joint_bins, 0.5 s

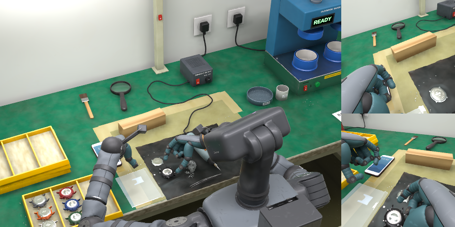R joints 44 27 -38 105 53 -69 52, 492 10 54, -10 61 -79, 99 16 -1, 37, tips 15 11 124, 15 83 125, 6 43 74, -10 40 66, -21 39 60. L joints 59 41 -46 93 60 -68 46, 561 123 66, 1 -42 -91, -100 0 -1, 30, tips 16 -16 107, 16 -78 107, 6 -44 74, -10 -40 66, -21 -39 60. Torso joints 568. Camera -718 567 1337, 71 -32 -63, -42 -91 0

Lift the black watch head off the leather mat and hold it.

126 124 125 121 124 134 125 98 128 128 128 128 128 128 128 128 128 128 128 128 128 128 128 128 128 128 128 128 128 128 80 128 128 128 128 128 128 128 128 128 128 128 128 128 128 128 128
